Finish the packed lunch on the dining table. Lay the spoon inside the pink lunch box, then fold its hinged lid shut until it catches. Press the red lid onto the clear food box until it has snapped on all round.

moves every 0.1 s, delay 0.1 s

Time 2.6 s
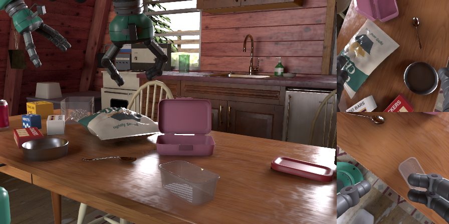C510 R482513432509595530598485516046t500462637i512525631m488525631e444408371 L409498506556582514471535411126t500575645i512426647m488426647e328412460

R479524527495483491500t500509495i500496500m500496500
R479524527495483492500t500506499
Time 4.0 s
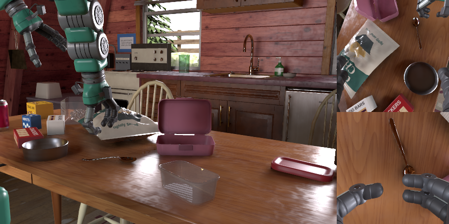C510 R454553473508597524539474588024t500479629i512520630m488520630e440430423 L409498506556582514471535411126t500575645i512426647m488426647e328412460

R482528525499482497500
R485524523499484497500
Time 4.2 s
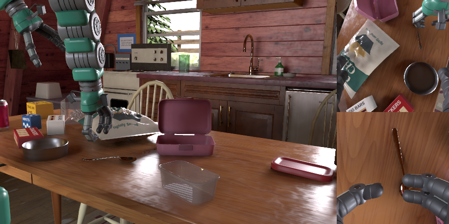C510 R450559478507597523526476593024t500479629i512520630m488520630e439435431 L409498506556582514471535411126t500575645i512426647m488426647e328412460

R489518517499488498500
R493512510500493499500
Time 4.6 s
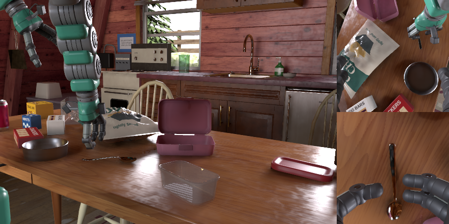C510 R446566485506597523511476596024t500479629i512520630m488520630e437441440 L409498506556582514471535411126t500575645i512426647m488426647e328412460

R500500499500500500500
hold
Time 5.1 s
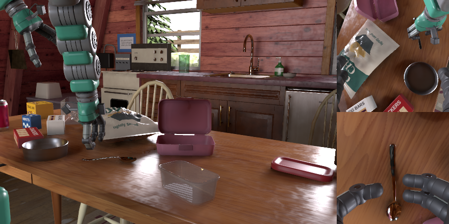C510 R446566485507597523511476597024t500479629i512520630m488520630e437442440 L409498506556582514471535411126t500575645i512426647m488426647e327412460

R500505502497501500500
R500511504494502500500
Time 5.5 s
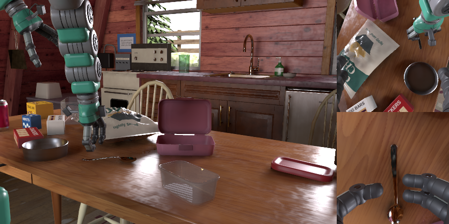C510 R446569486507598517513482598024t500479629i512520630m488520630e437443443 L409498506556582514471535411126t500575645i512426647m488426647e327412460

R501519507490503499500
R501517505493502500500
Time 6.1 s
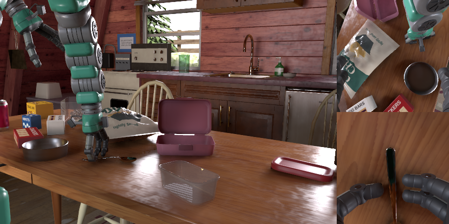C510 R447579488507600504516495599020t500481629i512518630m488518630e436453456 L409498506556582514471535411126t500575645i512426647m488426647e327412460

Rt500503500i500495500m500495500
Ri500495500m500495500
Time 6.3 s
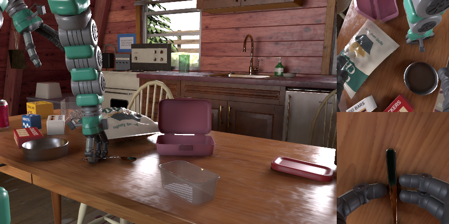C510 R447580488508600504516495599015t500484629i512516630m488516630e436454457 L409498506556582514471535411126t500575645i512426647m488426647e327412460

Rt500502500
Rt500503500i500495500m500495500
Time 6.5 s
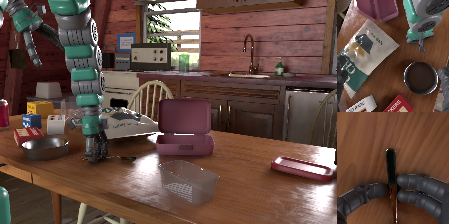C510 R447580488508600504516495599011t500485629i512513630m488513630e436454457 L409498506556582514471535411126t500575645i512426647m488426647e327412460

Ri500495500m500495500
Rt500503500m500495500
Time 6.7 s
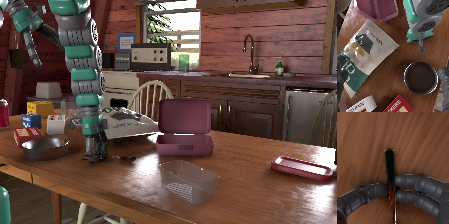C510 R447580488508600504516495599007t500486629i512510630m488510630e436454457 L409498506556582514471535411126t500575645i512426647m488426647e327412460

Rt500499500i500499500m500499500
Rt500503498i500499499m500498498
R500500500t500506497i500496498m500496497
R500497500t500507496i500496497m500495496
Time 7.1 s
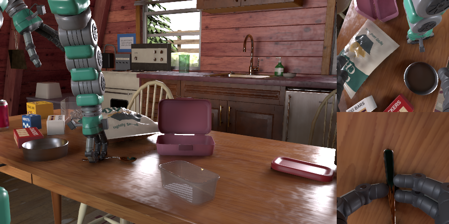C510 R447580488508600504516495599006t500486629i512509630m488509631e436454457 L409498506556582514471535411126t500575645i512426647m488426647e327412460

R500492500t500507497i500494497m500494497
R500488500t500504498i500496498m500496498
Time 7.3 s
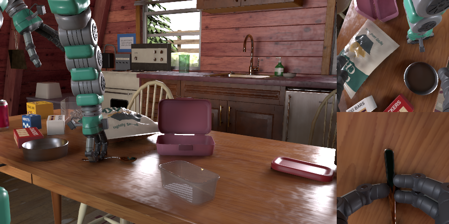C510 R447579488508600504516495599003t500488628i512508630m488508630e436454456 L409498506556582514471535411126t500575645i512426647m488426647e327412460

R503481501501501499500t500502500i500498500m500499501
R508471504
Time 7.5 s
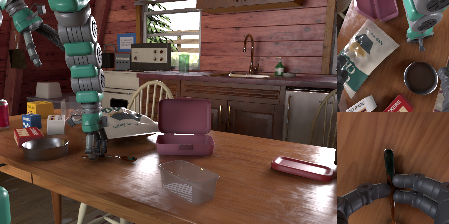C510 R447577488508600504516495599002t500488628i512508629m488507629e436452455 L409498506556582514471535411126t500575645i512426647m488426647e327412460

R518467509503502499500
R531472516506504499500
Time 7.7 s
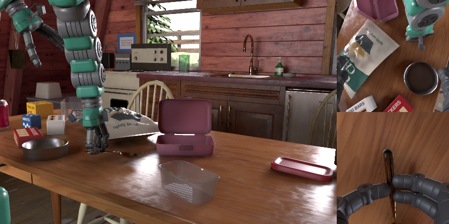C510 R448572489508600505517494598002t500488629i512508630m488507630e436448453 L409498506556582514471535411126t500575645i512426647m488426647e327412460

R541478521508505498500
R545482523509505498500
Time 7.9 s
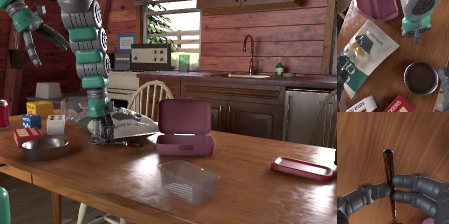C510 R454565492509599509519490598002t500488629i512508630m488507630e440445450 L409498506556582514471535411126t500575645i512426647m488426647e327412460

R546484523509505497500
R546488523508505497500
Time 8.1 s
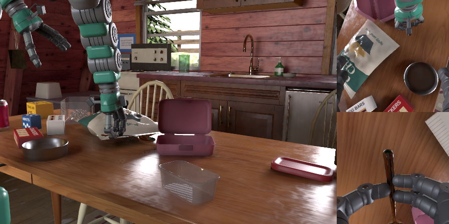C510 R463561496511598514522484596002t500489629i512508630m488507630e446443448 L409498506556582514471535411126t500575645i512426647m488426647e327412460

R546492523507505497500
R547495524505505497500
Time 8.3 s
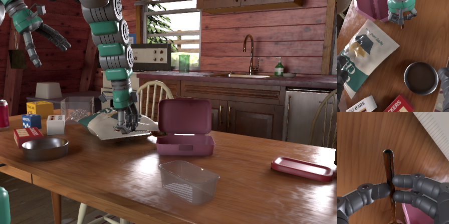C510 R473559501513597519525478594002t500489629i512508630m488507630e451443448 L409498506556582514471535411126t500575645i512426647m488426647e327412460

R547498525502506496500
R547502526499507495500
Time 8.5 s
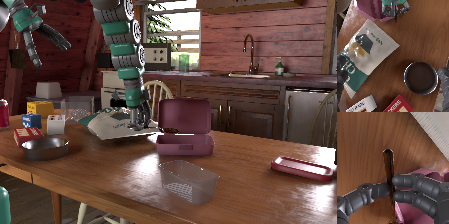C510 R482558506515596522528475592002t500489629i512508630m488507630e456445449 L409498506556582514471535411126t500575645i512426647m488426647e327412460

R544506524497506495500
R540506523497505495500
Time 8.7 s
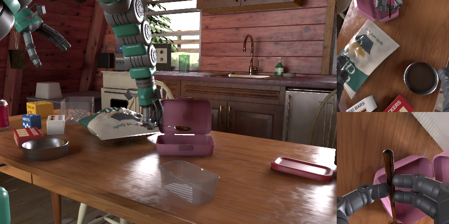C510 R493558510519596520532475591002t500488629i512508630m488507630e460449453 L409498506556582514471535411126t500575645i512426647m488426647e327412460

R532507518498505495500
R521505513499503496500
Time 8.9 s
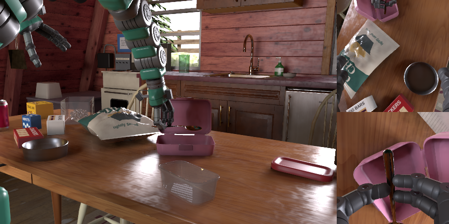C510 R501559515522596517535476591002t500488629i512508630m488507630e464454458 L409498506556582514471535411126t500575645i512426647m488426647e327412460

R511503507
R504502502500501499500
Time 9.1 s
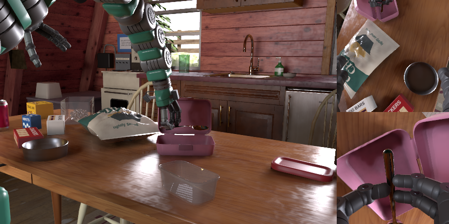C510 R507560518525596516536476590002t500489629i512508630m488507630e465457461 L409498506556582514471535411126t500575645i512426647m488426647e327412460

hold
hold
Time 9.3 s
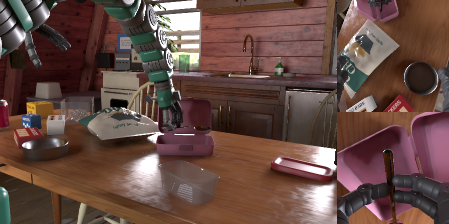C510 R508560518525596515537476590002t500488629i512508630m488507630e465458462 L409498506556582514471535411126t500575645i512426647m488426647e327412460

R500505500
R500512500
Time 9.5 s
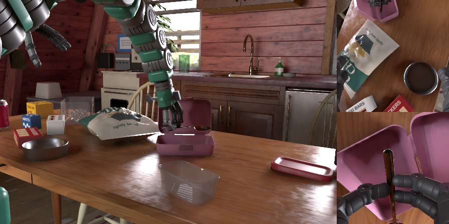C510 R508560518526595515537476590002t500489629i512508630m488507630e465458462 L409498506556582514471535411126t500575645i512426647m488426647e327412460

R500521500
R500526500500501501500
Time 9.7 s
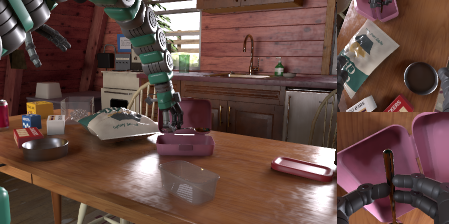C510 R508563518526595515537476590002t500489629i512508630m488507630e465459462 L409498506556582514471535411126t500575645i512426647m488426647e327412460

R500525500
R500520500
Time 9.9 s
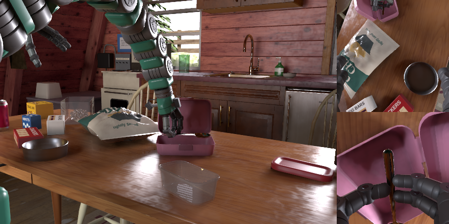C510 R508568518525596515538476589002t500488629i512508630m488507630e466463464 L409498506556582514471535411126t500575645i512426647m488426647e327412460

R500516500
R500514499
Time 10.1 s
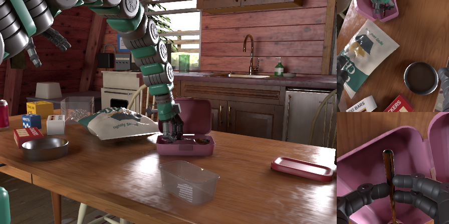C510 R508572518525596515538476589002t500489629i512508630m488507630e467466465 L409498506556582514471535411126t500575645i512426647m488426647e327412460

R499512499
R500509500t500501499
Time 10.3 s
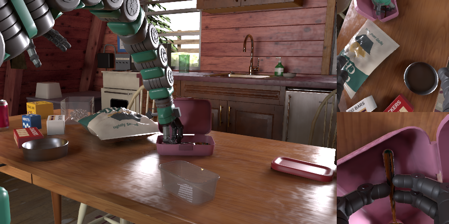C510 R508575518525596515538476589002t500488629i512508630m488507630e467468465 L409498506556582514471535411126t500575645i512426647m488426647e327412460

R500504500i500499500
R500500500t500499500i500501500m500501500
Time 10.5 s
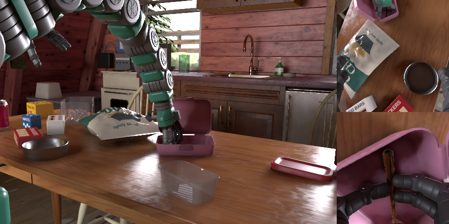C510 R508577518525596515538476589002t500488629i512508630m488507630e467469466 L409498506556582514471535411126t500575645i512426647m488426647e327412460

R500498500t500498500i500502500m500502500
R500498500t500497500i500503500m500503500
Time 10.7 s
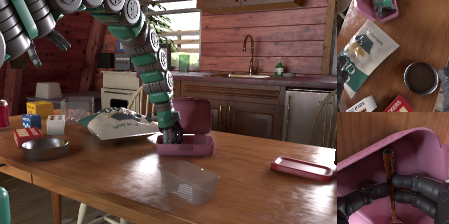C510 R508577518525596515538476589002t500488629i512508630m488507630e467469466 L409498506556582514471535411126t500575645i512426647m488426647e327412460

Rt500497500i500503500m500503500
R500499500t500495500i500506500m500506500
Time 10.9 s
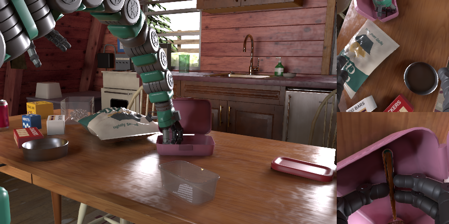C510 R508577518525596515538476589005t500487629i512509630m488509630e467469466 L409498506556582514471535411126t500575645i512426647m488426647e327412460

Rt500498500m500506500
hold
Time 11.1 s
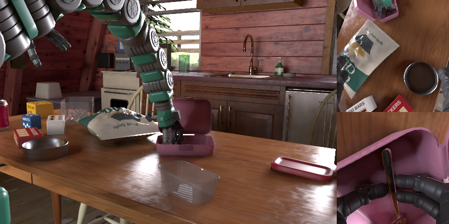C510 R508577518525596515538476589010t500485629i512511630m488511630e467469466 L409498506556582514471535411126t500575645i512426647m488426647e327412460

R500499500
R500494500
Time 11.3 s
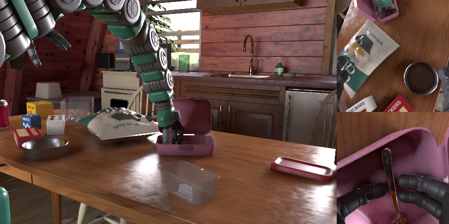C510 R508577518525596515538476589014t500483629i512514630m488515630e467469466 L409498506556582514471535411126t500575645i512426647m488426647e327412460

R500487500501502500500
R500474500502504501500
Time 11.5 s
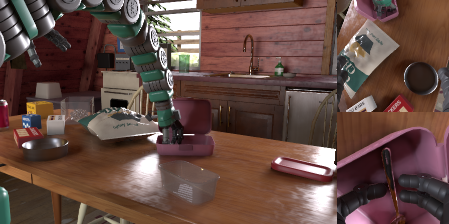C510 R508576518525596515538476589015t500484629i512515630m488516631e467468465 L409498506556582514471535411126t500575645i512426647m488426647e327412460

R500463501503505502500
R501458504504508502500
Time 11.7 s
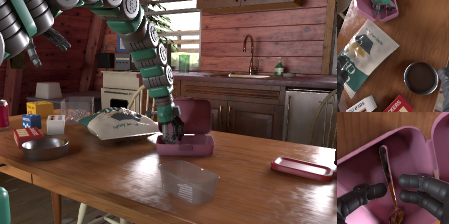C510 R508571518525595516540475588015t500484629i512515630m488516631e467465464 L409498506556582514471535411126t500575645i512426647m488426647e327412460

R502458508505511503500m500499500
R504463512506513504500
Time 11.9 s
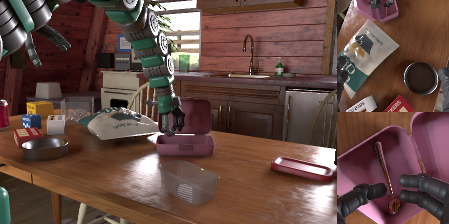C510 R508563519525595517545473585015t500484629i512515630m488516631e466459462 L409498506556582514470535411126t500575645i512426647m488426647e327412460

R504469513507515505500
R505473515508516505500
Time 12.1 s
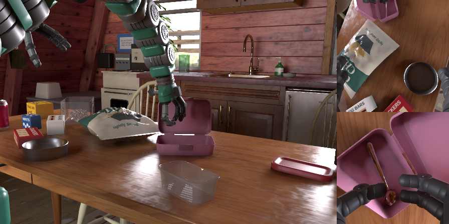C510 R509554521524595519553471579015t500484629i512515630m488515630e466455460 L409498506556582514470535411126t500575645i512426647m488426647e327412460

R505474516508516505500
R505475517507516506500
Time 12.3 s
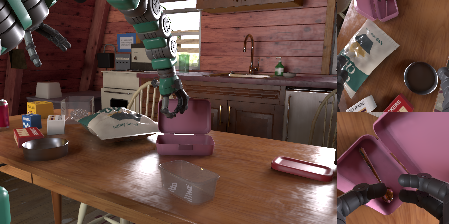C510 R510549524523595522563468571014t500484629i512515630m488515630e467453460 L409498506556582514471535411126t500575645i512426647m488426647e327412460

R505475517508516506500
R505477517508516505500
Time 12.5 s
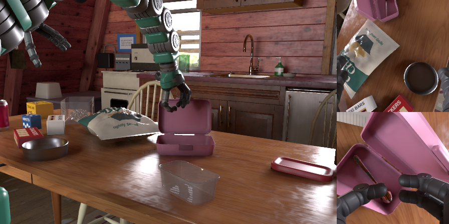C510 R511543528522595524572468562014t500484629i512515630m488515630e467452460 L409498506556582514471535411126t500575645i512426647m488426647e327412460

R505479517508516505500
R505482519508516505500
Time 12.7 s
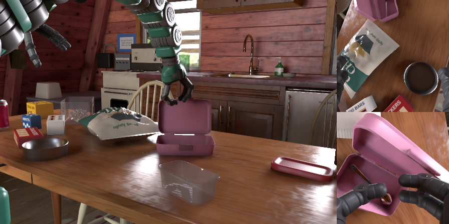C510 R512539531521594527580468551014t500484629i512515630m488515630e468451461 L409498506556582514471535411126t500575645i512426647m488426647e327412460

R506485519508516505500
R506487521508516505500e498511510
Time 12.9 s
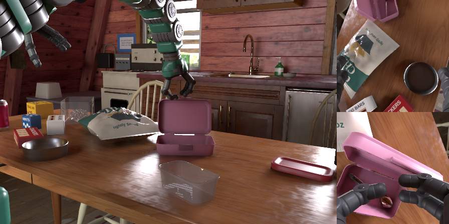C510 R513535535520593530586468539014t500484629i512515630m488515630e468451462 L409498506556582514471535411126t500575645i512426647m488426647e327412460

R506490523508516506500
R507495525507516506500
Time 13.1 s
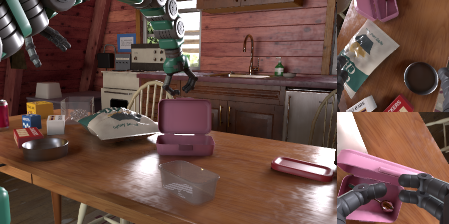C510 R514531539521592533591470527014t500484629i512515630m488515630e468453463 L409498506556582514471535411126t500575645i512426647m488426647e327412460

R508496526507516505500
R506500526507515505500
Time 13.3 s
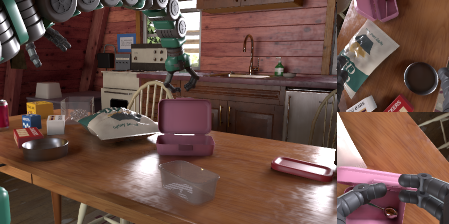C510 R516530544520591535595473515014t500484629i512515630m488515630e468458467 L409498506556582514470535411126t500575645i512426647m488426647e328412460

R507501523507513504500
R505504517505510503500
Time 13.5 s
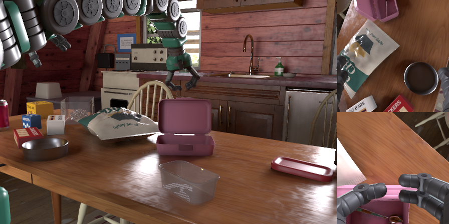C510 R517529550521590537597476503014t500484629i512515630m488515630e468464471 L409498506556582514471535411126t500575645i512426647m488426647e327412460

R503503511503506502500
R502502505502503501500
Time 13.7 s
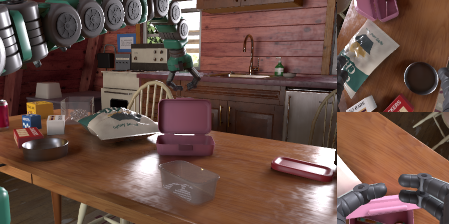C510 R518530554521590539598479495014t500484629i512515630m488515630e468469474 L409498506556582514471535411126t500575645i512426647m488426647e327412460

hold
hold
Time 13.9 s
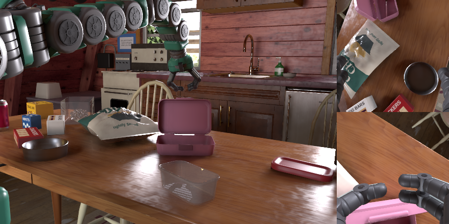C510 R519531555522589539598480492014t500484629i512515630m488515630e468472475 L409498506556582514471535411126t500575645i512426647m488426647e327412460

R500499500
hold
